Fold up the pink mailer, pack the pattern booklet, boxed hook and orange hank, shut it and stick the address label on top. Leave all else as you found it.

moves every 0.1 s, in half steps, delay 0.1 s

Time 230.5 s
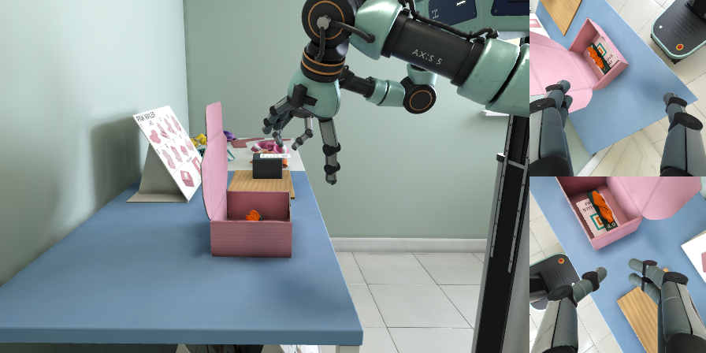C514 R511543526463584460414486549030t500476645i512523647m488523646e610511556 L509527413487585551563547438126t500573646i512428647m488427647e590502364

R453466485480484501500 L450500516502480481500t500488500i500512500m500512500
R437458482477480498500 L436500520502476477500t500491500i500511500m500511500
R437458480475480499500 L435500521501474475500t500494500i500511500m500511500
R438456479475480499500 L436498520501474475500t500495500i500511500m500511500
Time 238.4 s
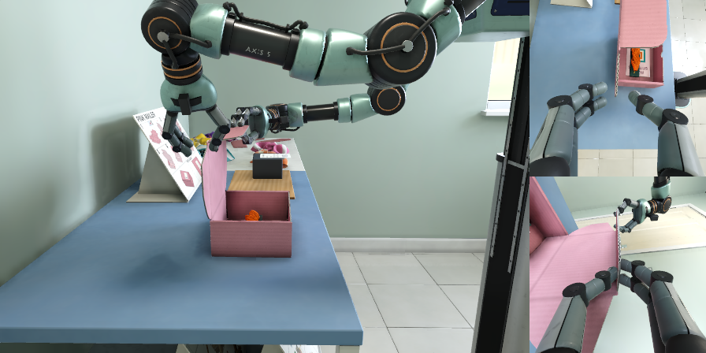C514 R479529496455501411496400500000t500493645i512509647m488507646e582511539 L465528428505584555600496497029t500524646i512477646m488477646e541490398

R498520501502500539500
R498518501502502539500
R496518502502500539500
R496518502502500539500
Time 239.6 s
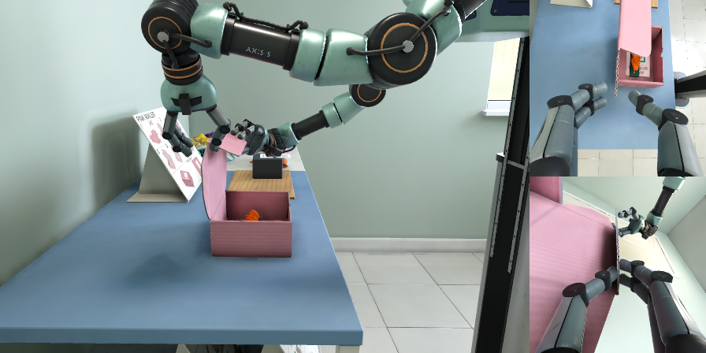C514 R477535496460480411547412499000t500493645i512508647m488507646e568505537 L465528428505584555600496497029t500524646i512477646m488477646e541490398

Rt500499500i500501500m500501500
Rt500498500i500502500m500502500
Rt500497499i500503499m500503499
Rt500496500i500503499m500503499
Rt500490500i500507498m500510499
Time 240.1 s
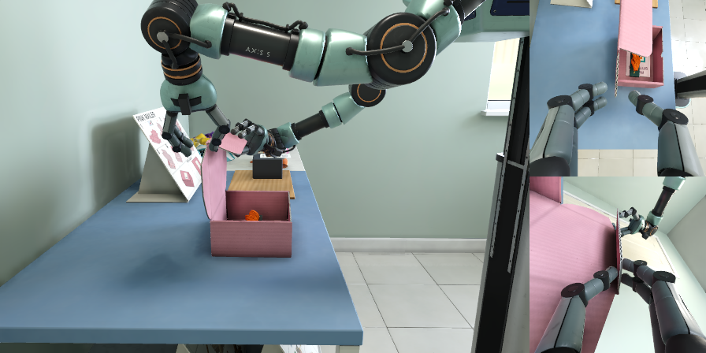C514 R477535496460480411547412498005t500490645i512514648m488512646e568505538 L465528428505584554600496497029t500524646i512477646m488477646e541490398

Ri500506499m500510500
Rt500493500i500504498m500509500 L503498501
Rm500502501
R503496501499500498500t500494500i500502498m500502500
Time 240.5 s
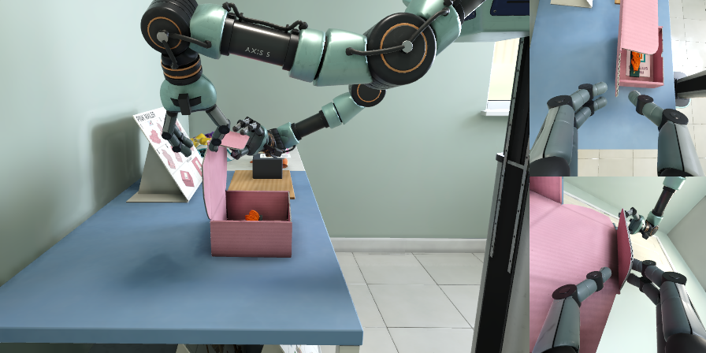C514 R477535496460481411547412498023t500482645i512523647m488521646e568505537 L465528428505584555600496497029t500524646i512477646m488477646e541490398

R510494511498500487500i500501499m500501500
R518492522499500476500
R528490538500500469500i500497499
R530490548500502469500i500496499
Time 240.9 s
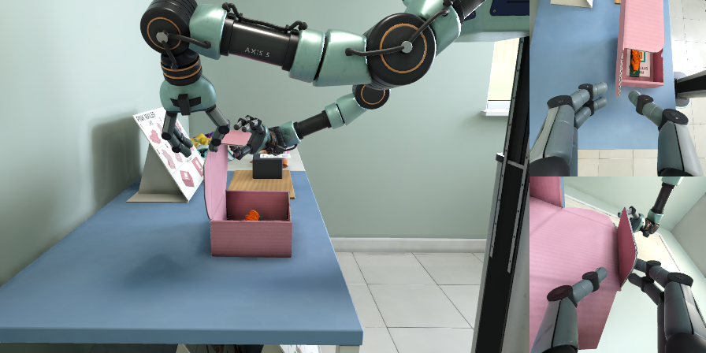C514 R478535498458484411539408499032t500476645i512527646m488523646e573508539 L465528428505584555600496497029t500524646i512477646m488477646e541490398

R522492545501504466500i500495500
R512490539503508461500
R501486524505512455500
R494488514507514452500i500500501
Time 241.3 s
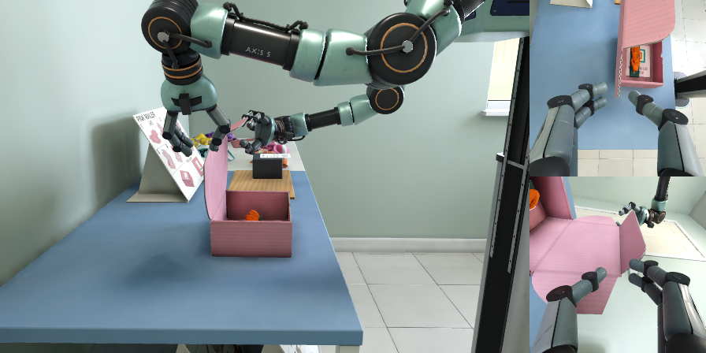C514 R482533508452498412510401496030t500476645i512523646m488523646e587511546 L465528428505584554600496497029t500524646i512477646m488477646e541490398

R487488511508514449500
R486488512509514446500
R487488513509516446500
R488488512510516448500
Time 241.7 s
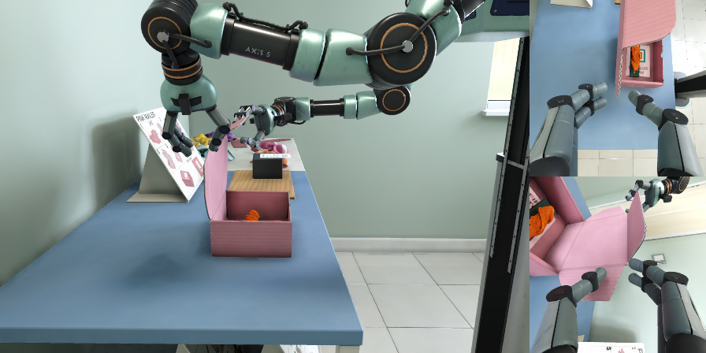C514 R479532510447523418473404491030t500476645i512523647m488523646e589511549 L465528428505584555600496497029t500524646i512477646m488477646e541490398

R487488511510516448500
R486486512509516446500
R484488512509516446500
R484488512509514446500
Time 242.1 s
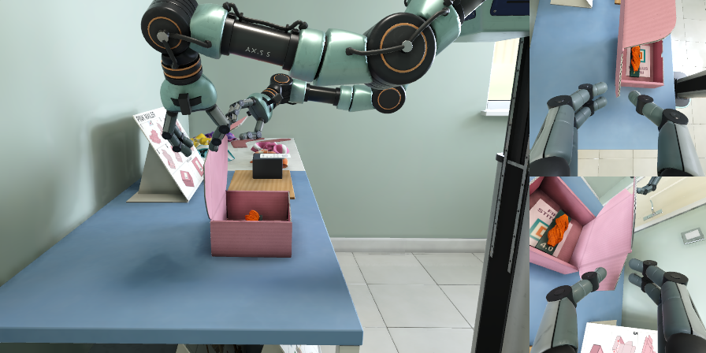C514 R476530513451547426439421490030t500476645i512523647m488523646e583509549 L465528428505584554600496497029t500524646i512477646m488477646e541490398

R486490512509514446500
R486488512510516448500
R485488510510516448500
R485490510510514448500
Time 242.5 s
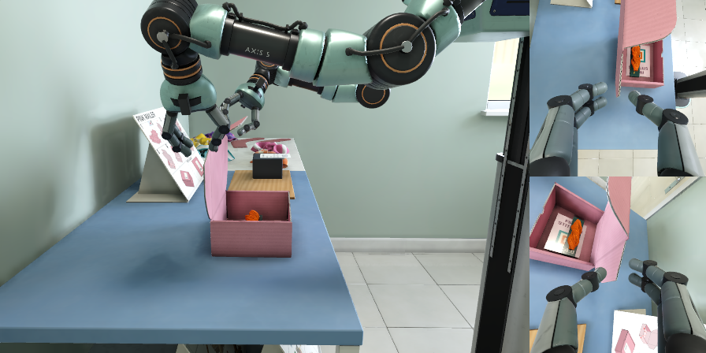C514 R473529516466568435414450493030t500476645i512523647m488523646e569504546 L465528428505584554600496497029t500524646i512477646m488477646e541490398

R484490512510514448500
R484488512510514448500
R482488513511516445500
R485490510509514451500
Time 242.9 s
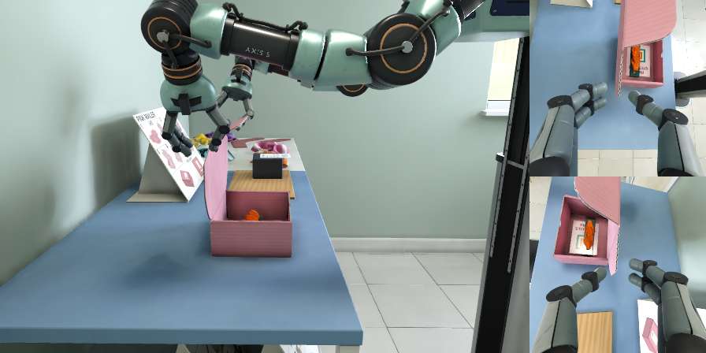C514 R470528519487580442401485501030t500476645i512523647m488523646e553493542 L465528428505584554600496497029t500524646i512477646m488477646e541490398

R492492506506508468500
hold
hold
hold
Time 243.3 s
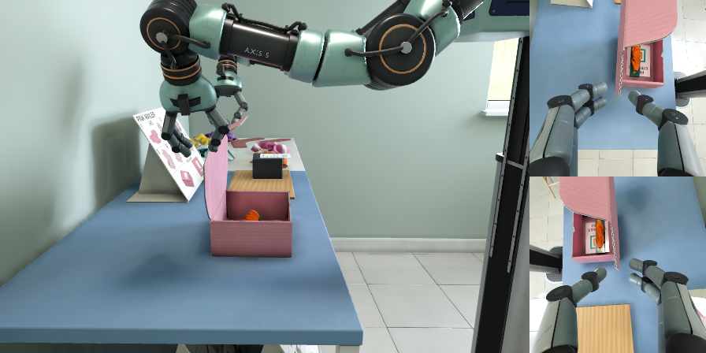C514 R468527520501584445400504505030t500476645i512523647m488523646e547487541 L465528428505584555600496497029t500524646i512477646m488477646e542490398

R505512491501502502500 L504512509499500503500
R504530480502502504500 L504526518
R505538473500500504500 L505534524500500504500
R506538472500500504500 L504532522
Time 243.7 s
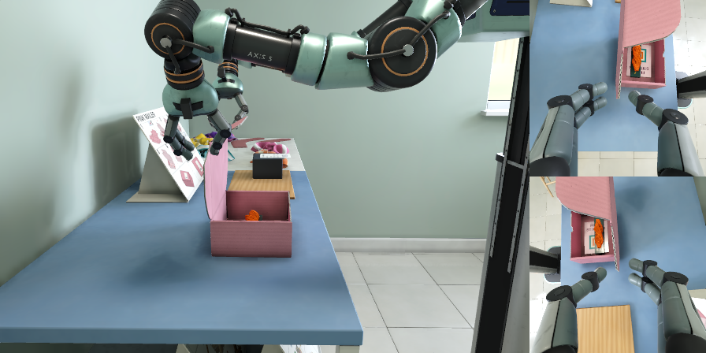C514 R468530518499584446400503506030t500476645i512523647m488523646e548489540 L465531430504584554600497497029t500524646i512477646m488477646e542491400

R507536474500502504500 L507534523500500504500
R508536476500502504500 L506532521500500504500
R505520484 L504518513
L503504505
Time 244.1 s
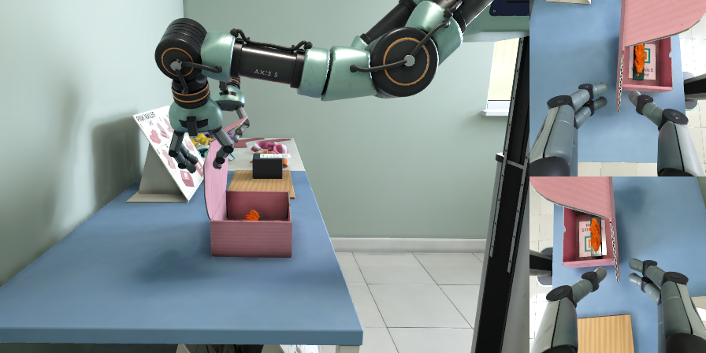C514 R469538513497584446400500507030t500476645i512523647m488523646e551492536 L466538434502584554600500497029t500524646i512477646m488477646e545494403

hold
Rt500504500i500495500m500496500 Lt500495500i500503500m500503500
R503498501 Li500504500m500504500
Rt500504500i500494500m500496500 Lt500495500i500504500m500504500
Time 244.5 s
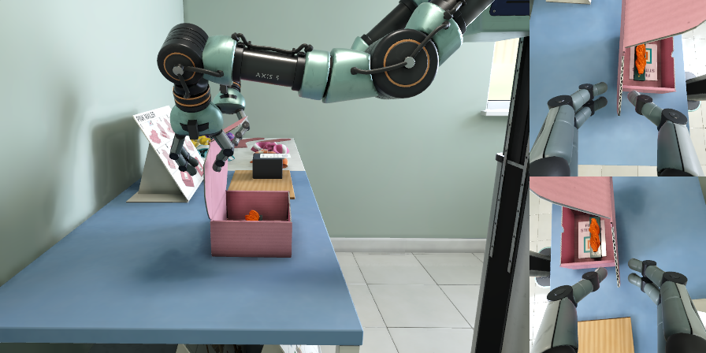C514 R469539512496584446400500507025t500478645i512520647m488520646e551493536 L466539435501584554600500497024t500520646i512479646m488479646e545494403

Rt500504500i500494500m500496500 Lt500495500i500504500m500504500
Rt500504500i500495500m500496500 Lt500495500i500504500m500504500
Rt500504500i500494500m500496500 Lt500495500i500504500m500504500
Rt500504500i500494500m500496500 Lt500495500i500504500m500504500
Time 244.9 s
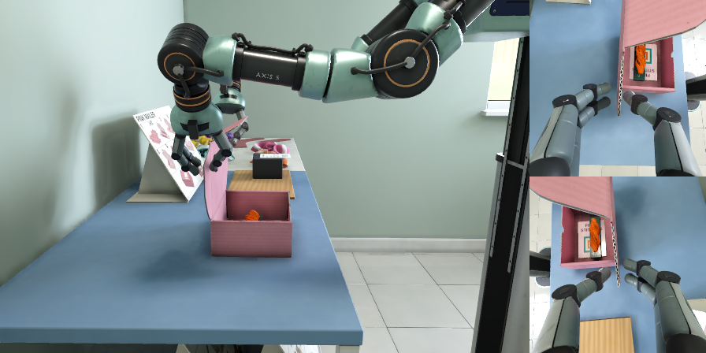C514 R469539512496584446400500507015t500483645i512514647m488516646e551493536 L466539435501584554600500497014t500515646i512484646m488484646e545494403

Rt500504500i500494499m500496500 Lt500495500i500504500m500504500
Rt500504500i500494499m500496500 Lt500495500i500504500m500504500
Rt500504500i500495500m500495500 Lt500495500i500504500m500504500
Rt500504500i500495500m500495500 Lt500499499i500504500m500504500
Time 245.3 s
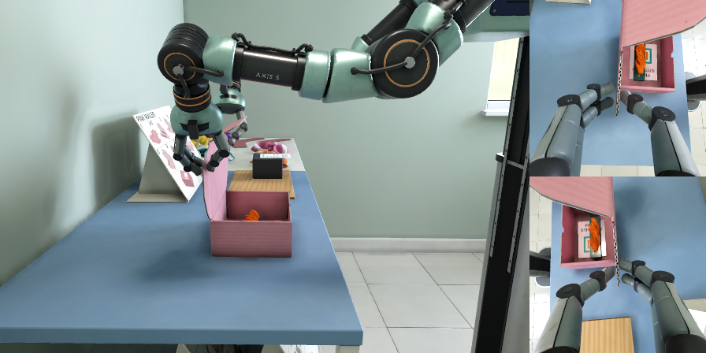C514 R469539512496584446400500507006t500487645i512508646m488512646e551493536 L466539435501584554600500497005t500510646i512488646m488488646e545494403

Rt500504500i500501500m500495500 Li500504500m500504500
R504498498501502502500t500499500m500495500 L504498500500498500500t500501500i500504500m500504500
R508498498502514504500t500501500i500498499m500499500 L509498500499486503500i500505500m500505500
R514498497501528506500t500506497i500493498m500496498 L516500501499472507500t500499500i500501500m500501500
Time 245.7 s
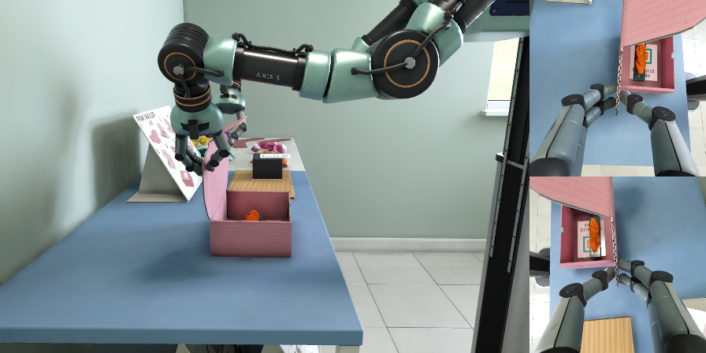C514 R469539512495584446400499508002t500489646i512508647m488507647e551493536 L466539435501584554600500499001t500510646i512492647m488491647e545494403

R521498497501536506500t500513494i500489496m500493496 L521498503500464509500t500493497i500503498m500503498
R522498496501536506500t500515493i500488495m500489495 L523498502501464506500t500487494i500506496m500507496
R521498494499536503500i500490496m500489495 L521498505501464502500t500485492i500509495m500511494
R519498493496538497500 L519498506503462496500t500487493i500508496m500513494
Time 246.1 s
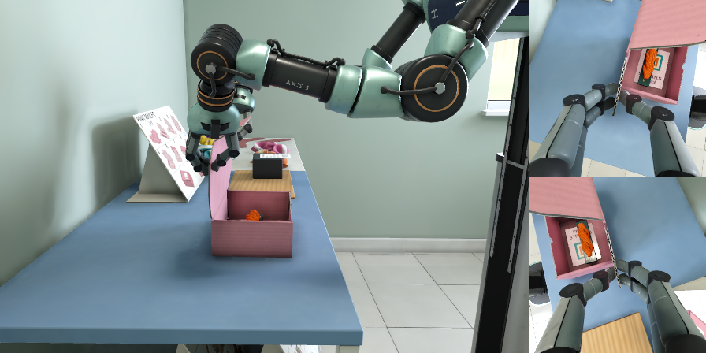C514 R473539511477584451406495535000t500491645i512504646m488508646e565504534 L469539435482584551597505526000t500508645i512494645m488491646e558504403

R518498491495538494500t500513494 L518498509504462494500i500508497
R516498488493536490500m500488494 L518498509505464491500t500488494m500514494
R517498485492534488500 L520498513507464488500
R516498483489532487500 L519496515511466486500
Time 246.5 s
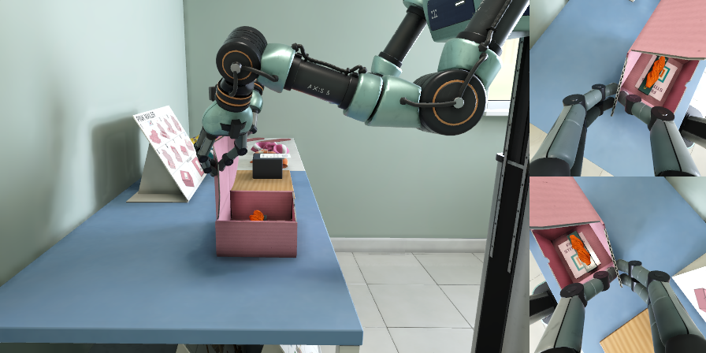C514 R476539510470584455419502558000t500492645i512505646m488509646e571508532 L473539436474584548586498550000t500507644i512494646m488490646e565508404

R515498481487532487500 L517498516513468487500
R515498481484532486500 L515498517515468486500
R513500480482530487500 L515498517517470485500
R513500480480530487500t500512494i500489494 L514500520517470485500i500510495m500512495
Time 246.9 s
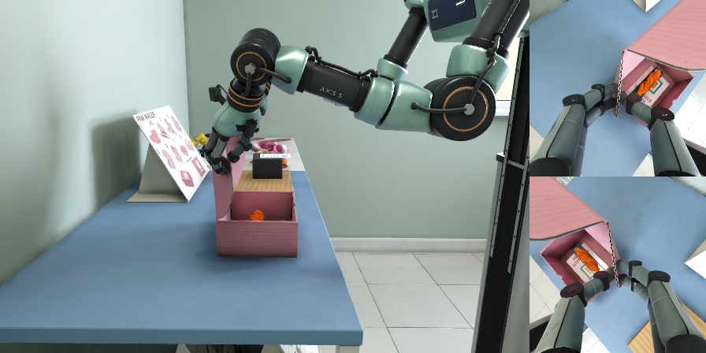C514 R478539508468583454433514573000t500491645i512505647m488508646e574509531 L475539438471583549574487566000t500507644i512493646m488492646e569510405

R512500479479530488500 L512500521518470487500
R510502479478530491500 L512500521522470489500
R507502479479530493500m500490497 L512500519522470491500m500510497
R509500478479530495500 L510502520521468492500
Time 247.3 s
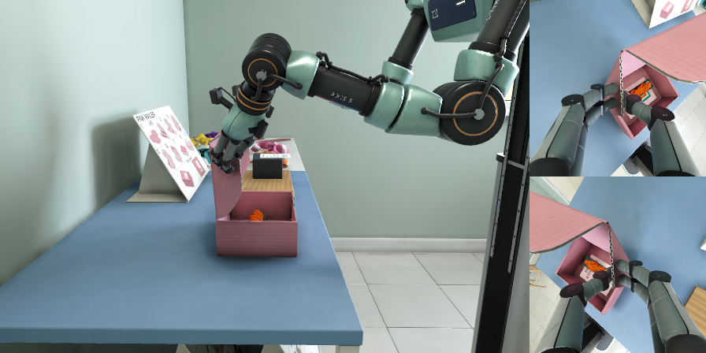C514 R480539505463579450451529582000t500490645i512505646m488507645e578511530 L477539441467579553556472578000t500508645i512492646m488493645e573511406

R506500477479530497500 L508500521520468495500
R505502479479532499500 L509502522521468497500
R508504480481528503500 L512504521519472502500
R515506481485522510500t500515493i500489496m500492497 L518506518517476507500
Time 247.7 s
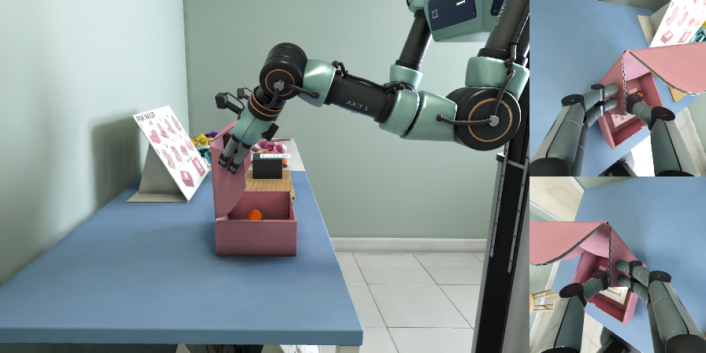C514 R481539501453573450471541586000t500489646i512505646m488506645e585513527 L479539444458573554537459584000t500510646i512493645m488493646e580514408

R529512486488512521500 L527512514513488518500t500484492i500509497m500509496
R538520490494502532500 L538520508511498530500
R543526492496498538500 L543526506507502537500
R543528492497498539500 L543530506505502538500
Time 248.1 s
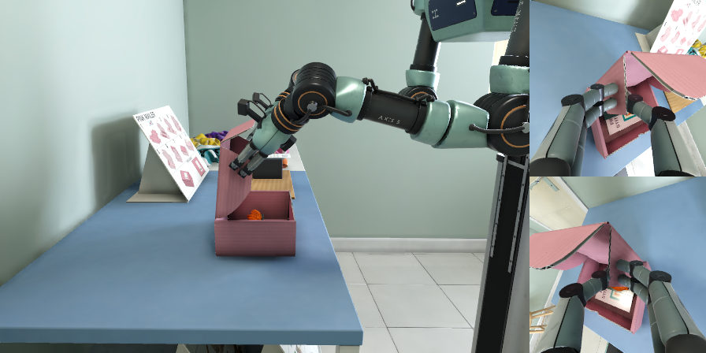C514 R487542500436559451469539587001t500488646i512506646m488507646e604516524 L485542445441559554538461584001t500511646i512492646m488491645e599516410

R538530492498496537500 L538532506505504538500
R534534492498496537500 L536536505505504538500
R531538491499496538500 L534540506505504538500
R530538492499496538500 L529540505505504538500
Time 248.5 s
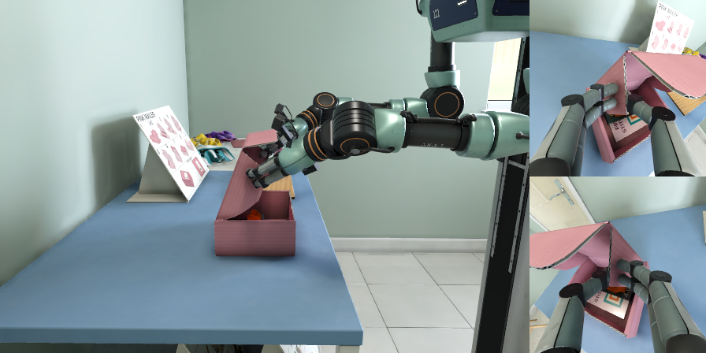C514 R495548500423540451460529587001t500488646i512507646m488507646e618516524 L492547446427541555547471583002t500510646i512492646m488491645e614515409

R525538492500496536500 L525542505506504535500
R521536494500496531500 L521542503504502531500
R519536493500496531500t500517491i500487494m500492497 L520540504503504530500
R517538494500496531500 L518542505503504532500
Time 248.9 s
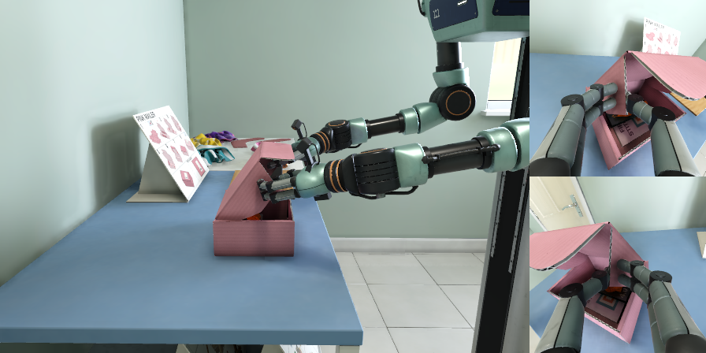C514 R499555499415521451454518587002t500488646i512507646m488507646e623515524 L497554445420522556553482583002t500510646i512491646m488491646e619514409

R514538493500496531500 L515544504503504532500
R514542493500496536500 L513548503502504535500
R511538495502496535500 L510544502503504532500
R504522498502496521500 L503526501501502520500
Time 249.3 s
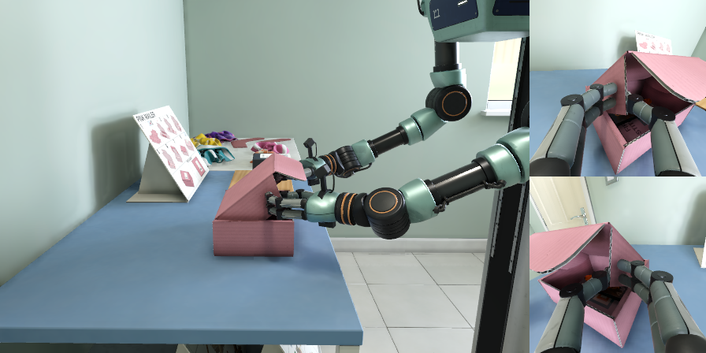C514 R503563499413502451452507587002t500489646i512507646m488508646e618516524 L500562445417502556556494583002t500510646i512491646m488490646e614515408

L501512502
hold
hold
Rt500511495i500491497m500494498 Lt500489495i500507498m500508498
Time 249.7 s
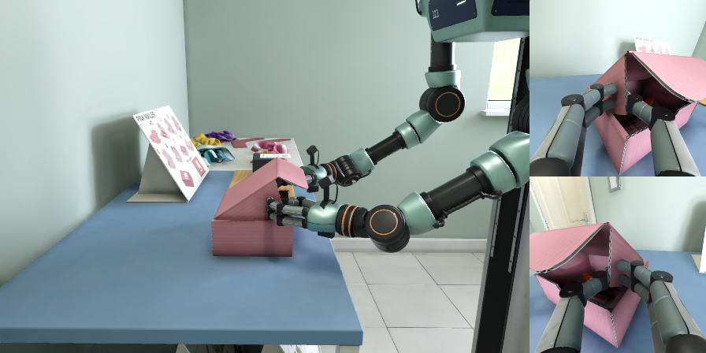C514 R502564499413499451451505587001t500489646i512507646m488508646e617516525 L500563445417499555555496583002t500510646i512491646m488490646e612515409

Rt500503499i500498500m500499500 Lt500497499i500502500m500502500
Rt500499500i500501500m500501500 Lt500501500i500499500m500499500
Rt500498500i500502500m500502500 Lt500503500i500498500m500498500
Rt500497500i500504500m500504500 Lt500504500i500496500m500496500
Rt500495499i500506500m500506500 Lt500506500i500495500m500495500
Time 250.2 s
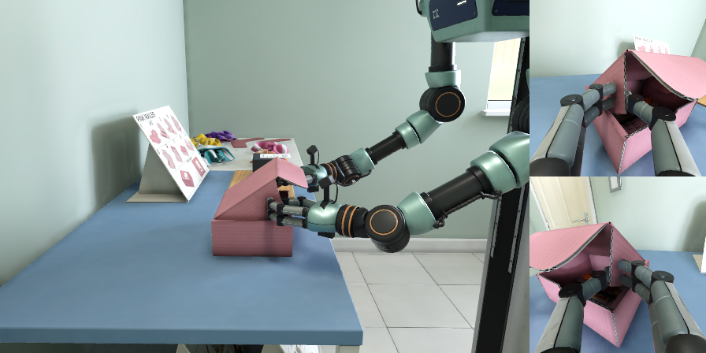C514 R503564499413499450450505587006t500487646i512509646m488510646e616516525 L500563446417499556556495583007t500512646i512489647m488488646e612516408

Rt500492499i500512500m500511500 Lt500508500i500490500m500490500
Ri500512500m500511500 Lm500490500
Ri500507500m500509500 Lt500504499i500495500m500495500
Rt500499500i500501500m500502500 Li500499500m500501500
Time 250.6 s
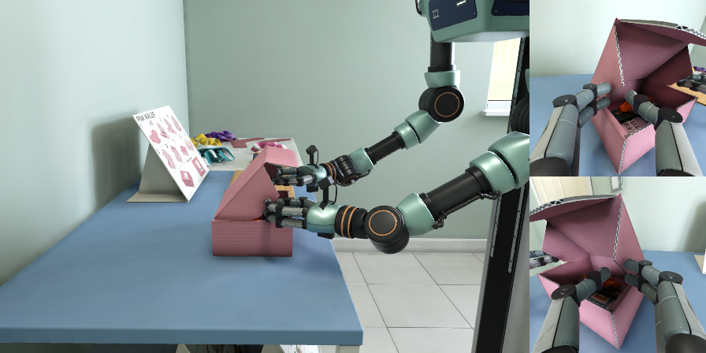C514 R502564499413499450450505586022t500480645i512519646m488519646e616516525 L500563446418499557557495582022t500520646i512481647m488480646e612516408

R506498499t500496500i500503500m500502500 L506498499m500502500
R522494500 L521494498
R538492501 L538492497
R548490503i500501500 L548492494
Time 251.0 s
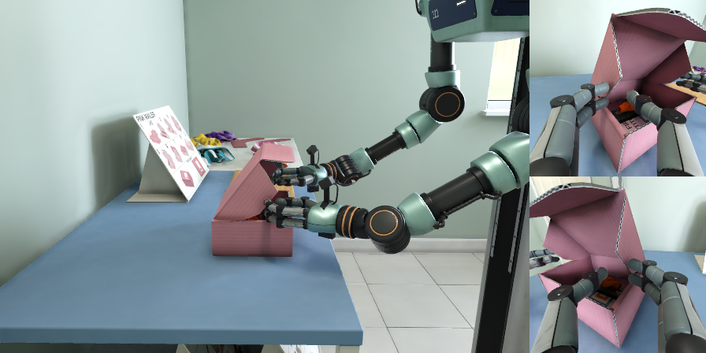C514 R504563499414499450450505586030t500476645i512523646m488523646e618516525 L501563446418500557557495582024t500521645i512480647m488480646e613515408

R547486510504496500500t500494500i500506500m500506500 L545492487
R537480529516488501500t500486500i500514500m500514500 L530494470
R530472548527480500500t500479500i500521500m500522500 L516496456
R524466562533472499500t500482500i500519500m500519500 L504496454501502493500
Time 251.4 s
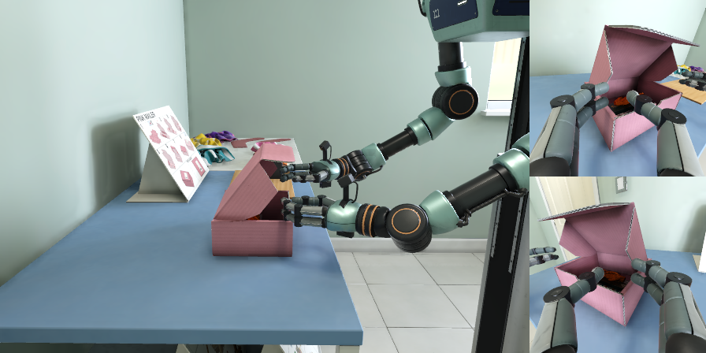C514 R513561501415502447447500585043t500469646i512529647m488529646e627514528 L510562442418500557557496582024t500521645i512480647m488480646e621514406

R515458562538470499500i500512500 L491496460501506484500
R493446544536472500500 L479498475501508470500
R474434524536472500500t500498500 L467498487501510462500
R457424508533474499500 L462496494501510457500
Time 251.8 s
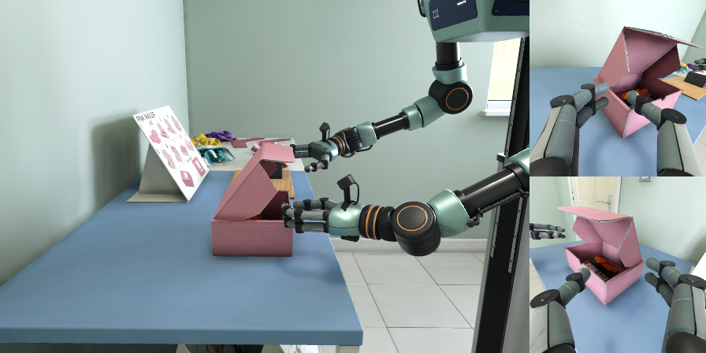C514 R516553512427518434431481570078t500452646i512547647m488547646e630510546 L508562435420508560559489580024t500521645i512480647m488480646e621513398

R448420499531474500500 L460496495500510455500
R442416495531474500500 L460496495501510453500
R442412495533472499500 L457496494502512450500
R444420485535474498500 L457500494502512450500
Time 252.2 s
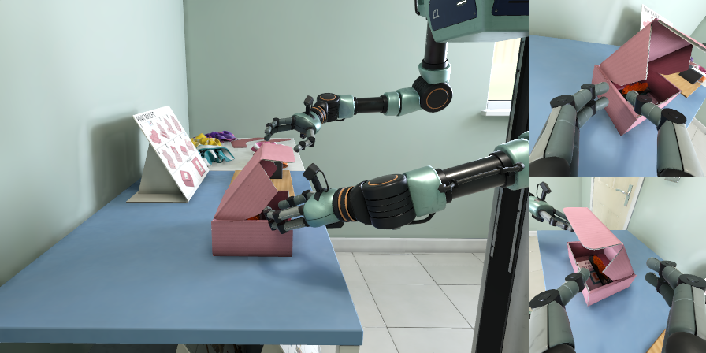C514 R506537513441534427420467550080t500451646i512548647m488548646e619510556 L500562434431531566558470576024t500521645i512480647m488480646e614514393

R446432468535474498500 L457502494500512451500
R451450442531476500500 L467506501498510461500
R457468418530478501500 L480512510500506473500
R463480402529478499500 L495522522500502487500
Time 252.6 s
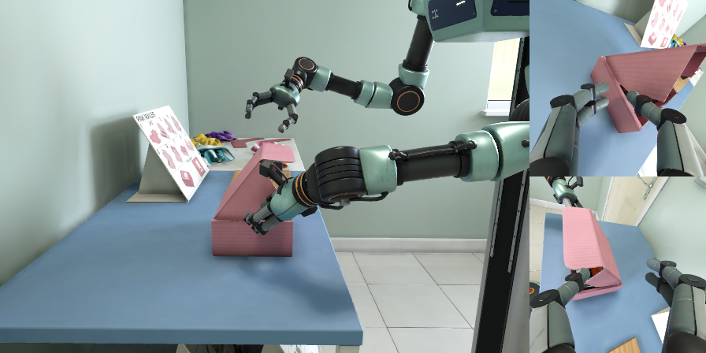C514 R493523505456554428412458523080t500451646i512548647m488548646e594513543 L491563434452552571551451571024t500521645i512480647m488480646e596515391

R466484399529478499500 L501526529
R475488427521484498500 L503520523
R490492467511492499500 L502506513500500500500
hold
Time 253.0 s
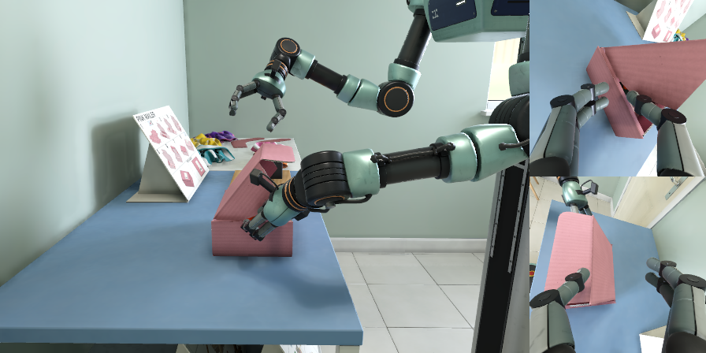C514 R487521487466566433410457504080t500451646i512548647m488548646e581512522 L491568438454553571549449570024t500521645i512480647m488480646e595515396

L504496503
hold
hold
hold
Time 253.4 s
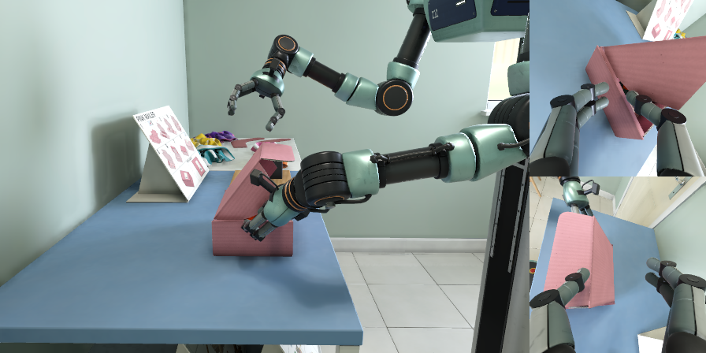C514 R487521488466566433410456503080t500451646i512548647m488548646e581512522 L491568439454554571549449570024t500521645i512480647m488480646e595515395

R500498500
hold
R501498502
hold
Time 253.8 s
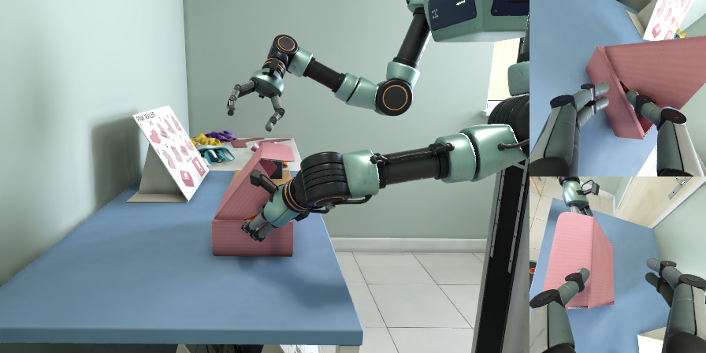C514 R487521488466566433410457503080t500451646i512548647m488548646e581512522 L491568438454554571549448570024t500521645i512480647m488480646e595515396

hold
R515510499499500498500 L501504502
R529522499499500494500 L502510504
R537528502499500489500 L502514504
R535526503499498489500 L504514503
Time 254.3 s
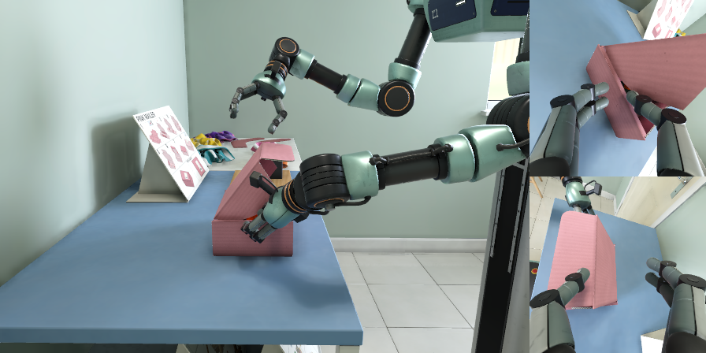C514 R490524487468567433409459504080t500451646i512548647m488548646e584513522 L491569439454553571549448570024t500521645i512480647m488480646e594515396

R535528503500498491500 L504514503
R531530500500500491500 L502512504
R522534500501500493500 L503510501
R509540500499500494500
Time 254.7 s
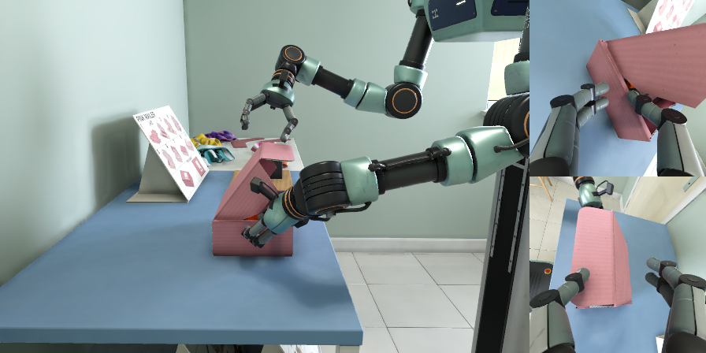C514 R496529488472568433406465503080t500451646i512548647m488548646e588514522 L491571439454553571549448570025t500522645i512480647m488480646e594515397

R501546502500500496500 Lt500499501
R501548502500500496500
R503546501
R503544501501500497500
